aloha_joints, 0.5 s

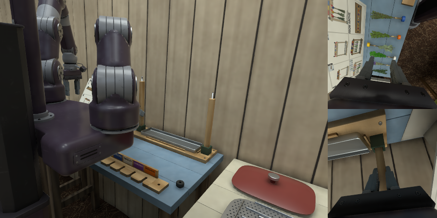R joints -50 34 70 35 86 -41 -51, 529 143 946, 84 -2 -54, 2 100 0, 21. L joints 45 19 3 122 0 36 45, 295 420 1050, 0 -1 -100, -100 0 0, 46. Torso joints 766. Base. Camera -296 -601 1277, 79 56 -26, 59 -81 5
[0.780, 0.328, 0.053, 2.138, 0.006, 0.625, 0.784, 0.49, -0.873, 0.585, 1.226, 0.619, 1.502, -0.716, -0.891, 0.23, 0.766, 0.000, 0.000, 0.000]

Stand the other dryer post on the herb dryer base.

[0.779, 0.330, 0.053, 2.136, 0.006, 0.626, 0.785, 0.49, -0.872, 0.684, 1.211, 0.565, 1.465, -0.718, -0.843, 0.16, 0.766, 0.000, 0.000, 0.000]
